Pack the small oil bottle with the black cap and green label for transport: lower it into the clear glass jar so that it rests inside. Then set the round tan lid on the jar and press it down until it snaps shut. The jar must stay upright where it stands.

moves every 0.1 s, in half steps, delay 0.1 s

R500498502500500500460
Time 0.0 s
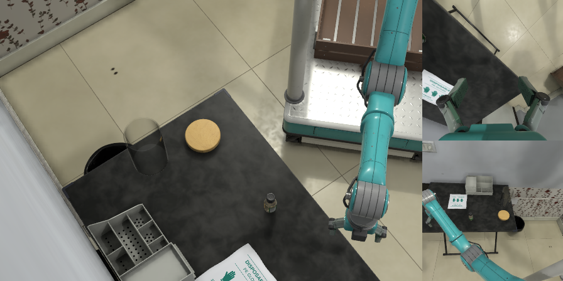C564 R563915386500600500598500481096

R498496504498500500500
R496496506494502502500
R477492516490506503500
R449486532486512505500
R426482546484518505500
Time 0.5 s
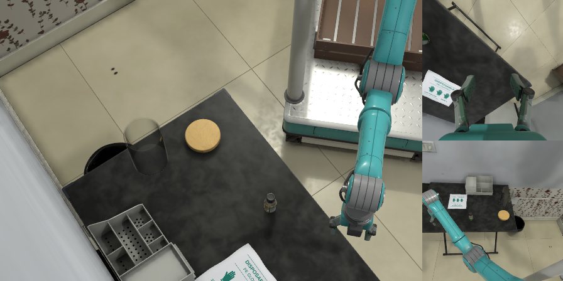C564 R559914388498600494597500477060

R415486556488520503500
R411492559492522503500
R409498559494522502500
R411504559498520502500
R411508557500520500500
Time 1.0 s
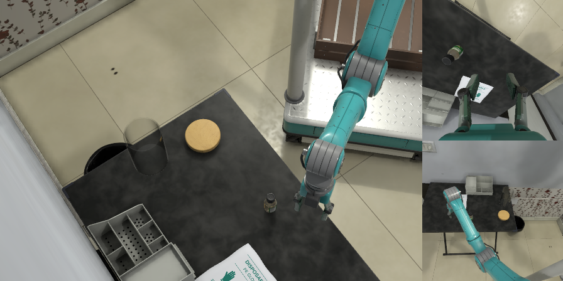C564 R535912403494599485591500459056

R417516556502518498500
R424518550504516498500
R441516540504512500500
R462510527502508500500
R481504515502504500500
